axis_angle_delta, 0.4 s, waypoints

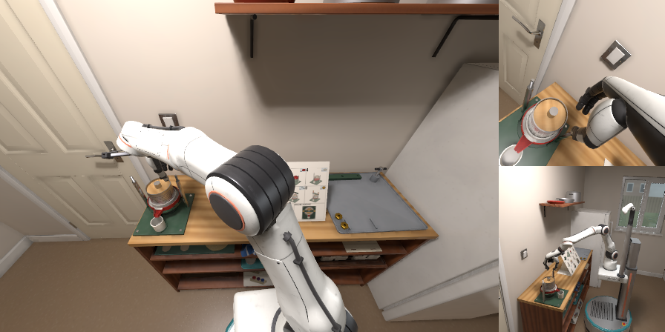R 609 462 259, 3 0 -100, 99 12 3, 41, tips 21 35 176, 34 98 178, 9 98 178, -14 57 94, -30 55 85. Base. Camera 26 151 774, 75 -7 -65, -9 -100 0

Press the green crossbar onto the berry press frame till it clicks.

position: 0.2 -12.8 7.6; rotation: -0.12 0.20 -0.97 1.4; thumb: 0.0 0.0 0.0; index: 0.0 0.0 0.0; middle: 0.0 0.0 0.0; ring: 0.0 0.0 0.0; little: 0.0 0.0 -0.1
base: 0.0 0.0 0.0
